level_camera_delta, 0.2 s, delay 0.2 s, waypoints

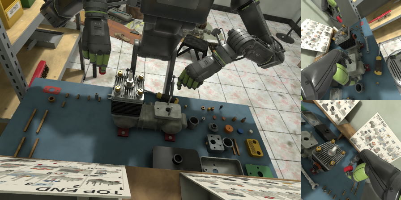R -78 410 480, -3 100 1, 23 1 -97, 7, tips 15 31 124, 16 60 125, 7 45 63, -10 43 56, -22 42 51. L 233 480 518, 0 100 0, 95 0 30, 39, tips 15 -10 124, 15 -84 125, 7 -43 74, -10 -40 66, -21 -39 60. Base. Camera 662, 13 74 66, 98 -18 0

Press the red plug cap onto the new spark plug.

R574444485501458500493t502520494i503482493m500500500r500500500l500500500 L500500500499500500499t500501501i500500500m500500499r500500499l500500499 B500500499
